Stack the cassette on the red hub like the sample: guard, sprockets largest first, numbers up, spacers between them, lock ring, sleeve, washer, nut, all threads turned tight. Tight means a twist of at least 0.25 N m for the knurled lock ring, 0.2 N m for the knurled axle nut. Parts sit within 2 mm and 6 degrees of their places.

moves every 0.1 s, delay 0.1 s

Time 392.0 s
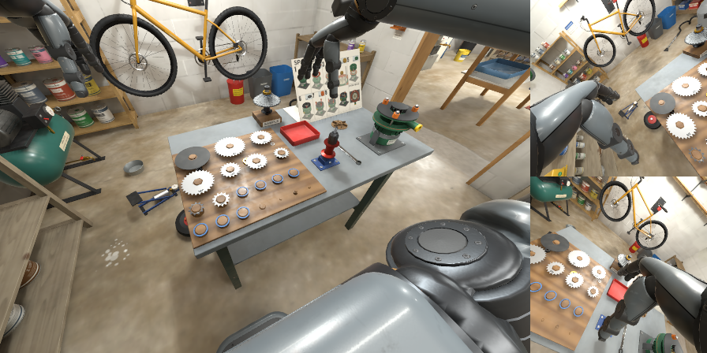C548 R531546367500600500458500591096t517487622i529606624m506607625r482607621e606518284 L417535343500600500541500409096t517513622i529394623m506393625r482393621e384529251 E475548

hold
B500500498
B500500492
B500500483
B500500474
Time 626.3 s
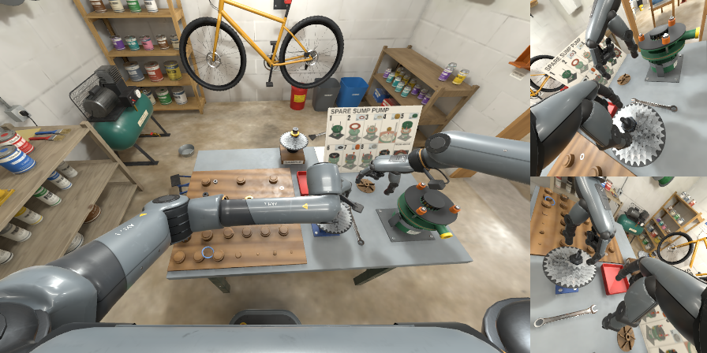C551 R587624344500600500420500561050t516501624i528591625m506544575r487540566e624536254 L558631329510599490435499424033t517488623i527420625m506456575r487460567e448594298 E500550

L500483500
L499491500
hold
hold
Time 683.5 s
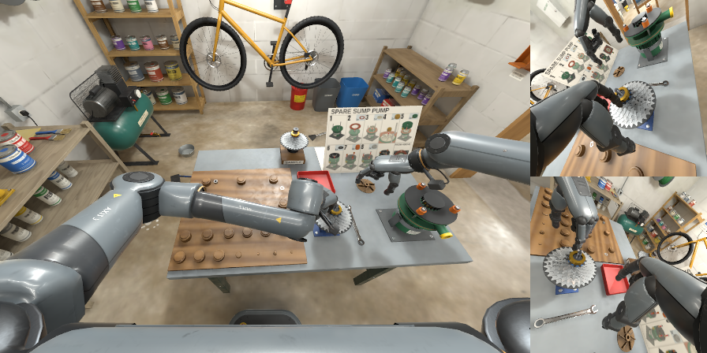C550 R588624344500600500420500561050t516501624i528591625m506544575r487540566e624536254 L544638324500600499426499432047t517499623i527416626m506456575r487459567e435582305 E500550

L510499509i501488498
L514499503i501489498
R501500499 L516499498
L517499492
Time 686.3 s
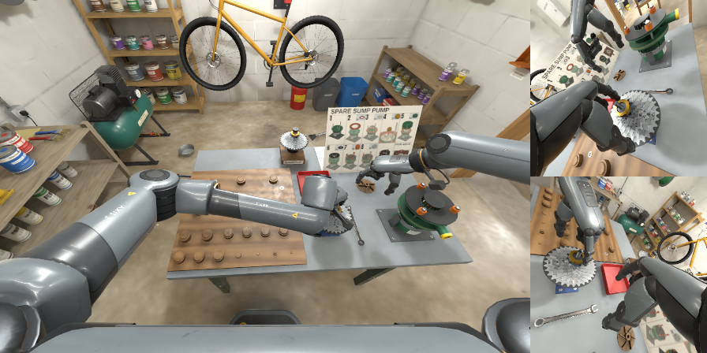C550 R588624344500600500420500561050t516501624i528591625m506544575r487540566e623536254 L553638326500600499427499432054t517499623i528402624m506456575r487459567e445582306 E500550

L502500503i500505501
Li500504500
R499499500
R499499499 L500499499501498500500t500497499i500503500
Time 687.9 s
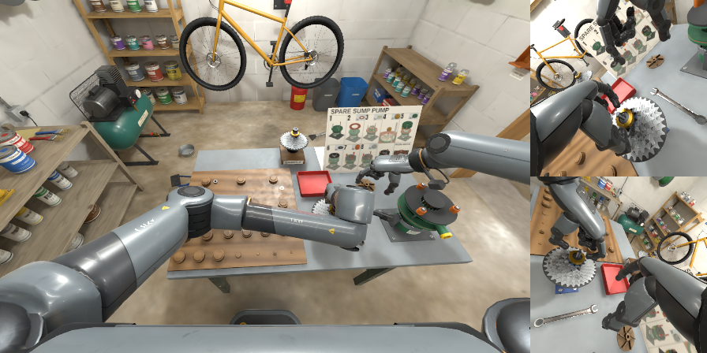C551 R588624344500600500420500561050t516501624i528591625m506544575r487540566e624536254 L557637328500600499489499401027t517483610i527424611m506456574r487460566e463588299 E500550

L501499501501482500500i500499499e518488501
L502500501501483500500t500501500e518489500
L501501501500486500500e515492499
L501503501500490500500e511494499
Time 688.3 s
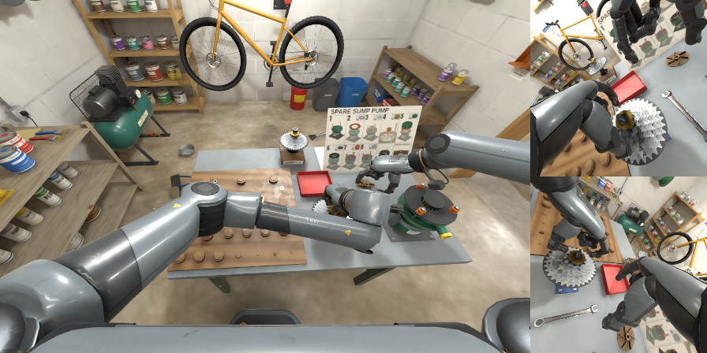C551 R588625344500600500420500561050t516501624i528591625m506544575r487540566e624536254 L558637329501600500516500401030t517485608i527422609m506456575r487460567e470584299 E500550

L501505501500495500500
L500506500e503496501
L500507500e502493503
L499507500e501494503
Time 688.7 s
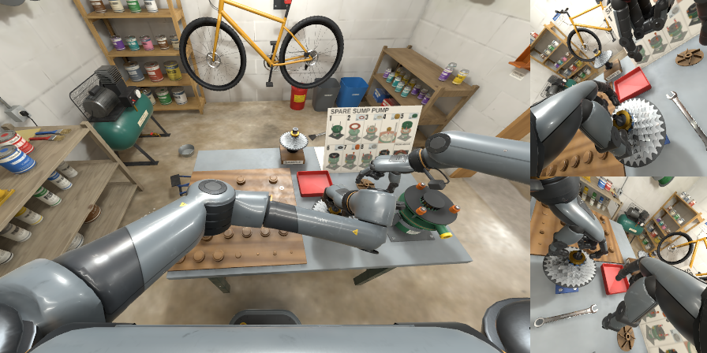C551 R588624344500600500420500561050t516501624i528591625m506544575r487540566e624536254 L558640329500600500522500403030t517485608i527422609m506456575r487460567e472582299 E500550

hold
L500501500
hold
hold
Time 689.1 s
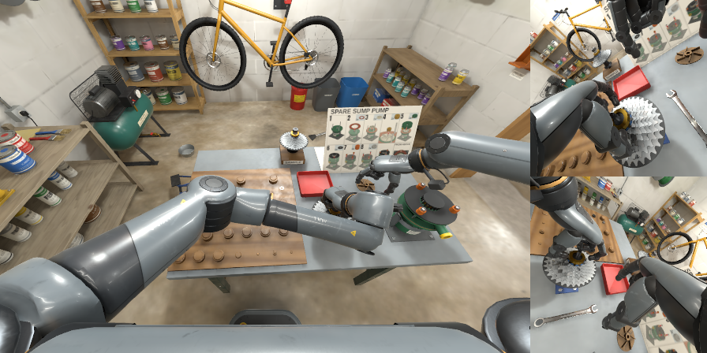C551 R588625344500600500420500561050t516501624i528591625m506544575r487540566e624536254 L558641329501600500522500402030t517485608i527422609m506456575r487460567e472581300 E500550

Lt500497500i500503500
Lt500495500i500505500
hold
Lt500496500i500505500
Lt500497500i500505500
Lt500502500i500505500
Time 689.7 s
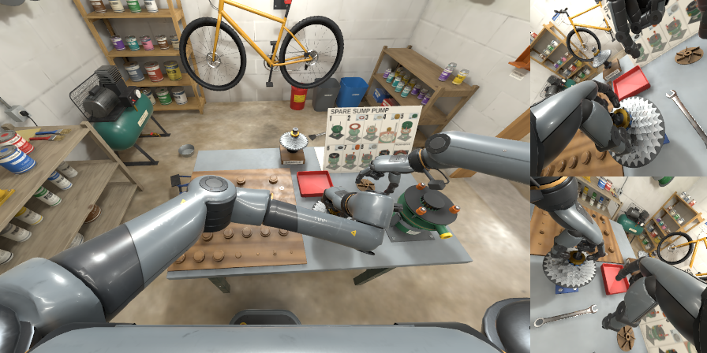C551 R588625344500600500420500561050t516501624i528591625m506544575r487540566e624536254 L558641329501600500522500402022t517481608i526428609m506456575r487460567e472581300 E500550

Li500505500
Lt500499499i500502499r500500499
Lt500493498i499506497m500500497r500500497
Lt501489497i500509495
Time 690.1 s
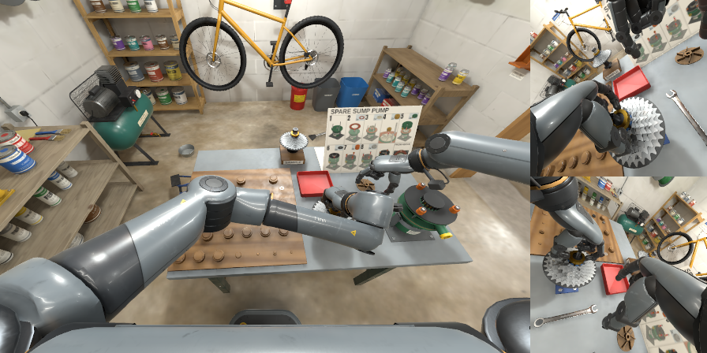C551 R588625344500600500420500561050t516501624i528591625m506544575r487540566e624536254 L558641329501600500522500403022t517482608i526431609m506456575r487460566e472581299 E500550

Lm500500497r500500497
Lt501491498i499509497m500500497r500500497
Lt501491498i499510496m500500497r500500497e501494503
Lt501490498i499511496m500500497r500500497
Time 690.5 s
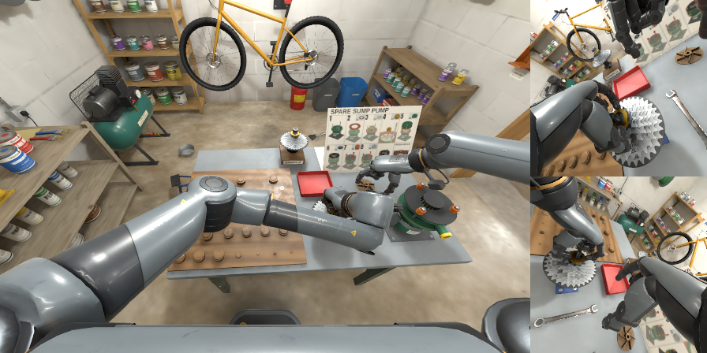C550 R588625344500600500420500561050t516501624i528591625m506544575r487540566e624536254 L558641329501600500522500403019t517479608i526431609m506456571r487460562e472580300 E500550

L500500500500502500500t501490497i499512495m500500497r500500497e500490505
L500500501500510500500e494482511
L500500501500520500500m500500497r500499497e488475516
L500500502500530500500
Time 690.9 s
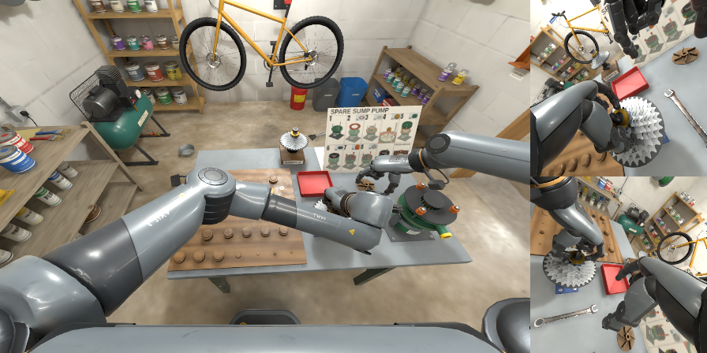C550 R588625344500600500420500561050t516501624i528591625m506544575r487540566e624536255 L558641329500600500512500401019t517479608i526431609m506456567r487460559e470573305 E500550

L501500502500534501500m500500497e475482514
L500500502500523500500r500499499
L500500501500509500500
hold
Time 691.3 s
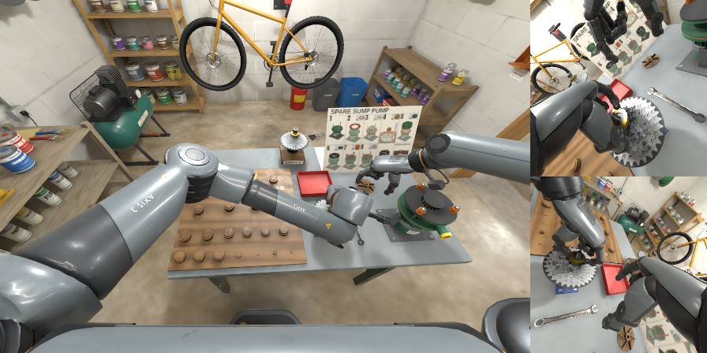C551 R588625344500600500420500561050t516501624i528591625m506544575r487540566e624536254 L558641329500600499474500403019t517479608i526431609m506456564r487458557e463568308 E500550

R500500500
L500500501500501500500
L501500502500509500500
L501500502500520500500
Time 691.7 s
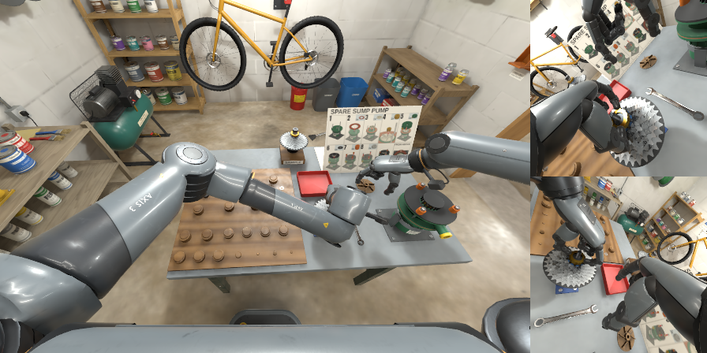C550 R588625344500600500420500561050t516501624i528591625m506544575r487540566e624536255 L558641329500600499472499404019t517479608i526431609m506456564r487458557e462568309 E500550

L501500502500533500500e481486508
L502500502500540500500
L502500502500527500500
L501500502500510499500
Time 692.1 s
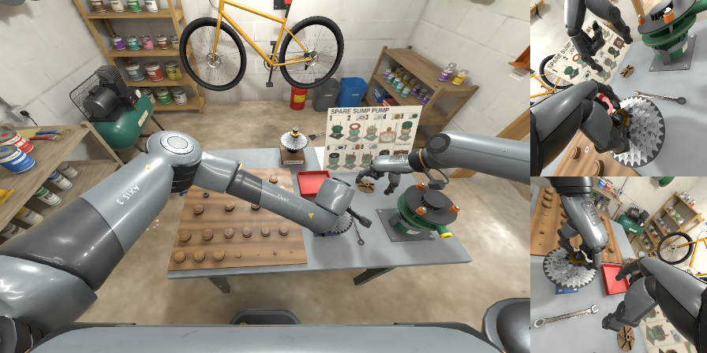C550 R588624344500600500420500561050t516501624i528591625m506544575r487540566e624536255 L559641329500600499431499427019t517479608i526431609m506456564r487458557e455562312 E500550

hold
hold
L502500502501510500500
L502500502500521500500
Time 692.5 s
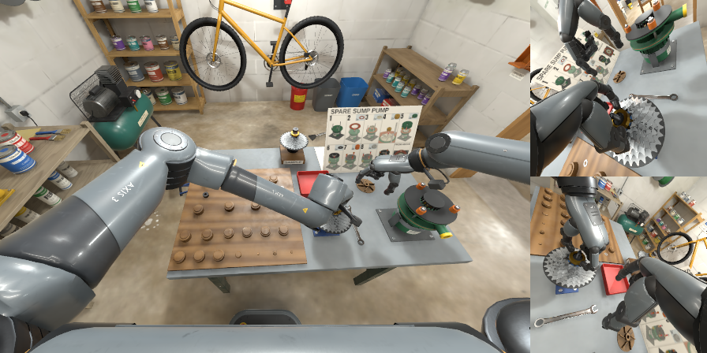C550 R588624344500600500420500561050t516501624i528591625m506544575r487540566e624536255 L558641329500600499427500432019t517479608i526431609m506456564r487458557e454562312 E500550

L503501501500531501500e503477503
L503501501500537501500
L503500501500529500500e515467500
L503500502500512499500
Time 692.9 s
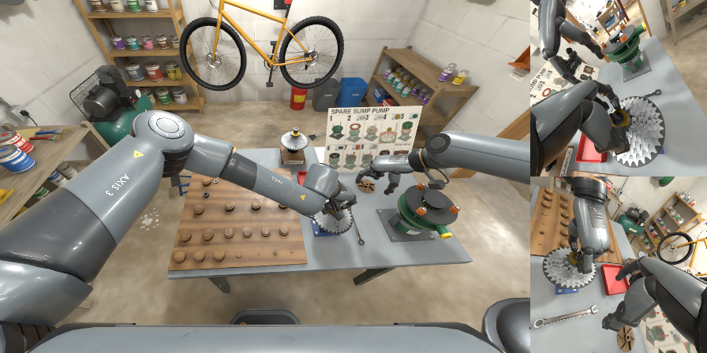C550 R588624344500600500420500561050t516501624i528591625m506544575r487540566e624536255 L559641329499600500404499471019t517480608i526431609m506456564r487458557e458550313 E500550

hold
hold
L502501501500509500500
L503501501500517500500e516482496
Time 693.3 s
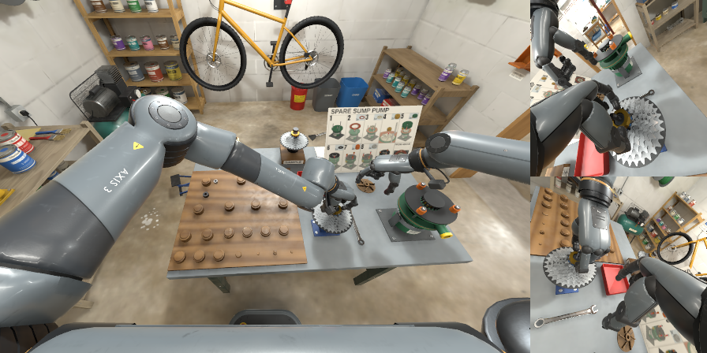C550 R588624344500600500420500561050t516501624i528591625m506544575r487540566e624536255 L559641329500600499402500478020t519480608i526431609m506456564r487458557e460546312 E500550

Re500498500 L503501501501519500500e507500498
L503501499500521500500e494524501
L503502500500522500500t496487495i499510496m500499499r500499500e491541501
L503502501500522500500e494544498
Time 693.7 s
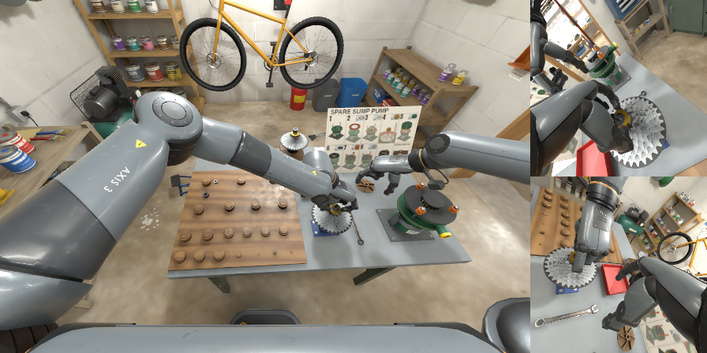C550 R588624344500600500420500561050t516501624i528591625m506544575r487540566e624536255 L559641329499600500400499506020t522481609i526432609m506456564r487458557e459553313 E500550

L503502503500521500500e500539495
L503502504499514500500
Lt493487496
hold
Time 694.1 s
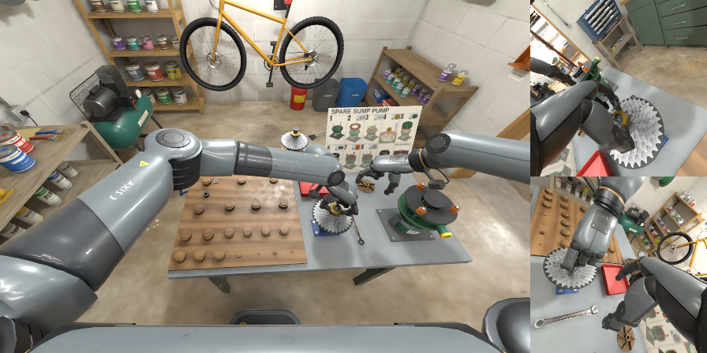C550 R588624344500600500420500561050t516501624i528591625m506544575r487540566e624536255 L559641329499600499404500528020t524481609i526432609m506455563r486457557e459563312 E500550

hold
Lt494491497i500507498
L503502506501501500500t498497499i500502499
L503502506501500500500t500501500i500499500
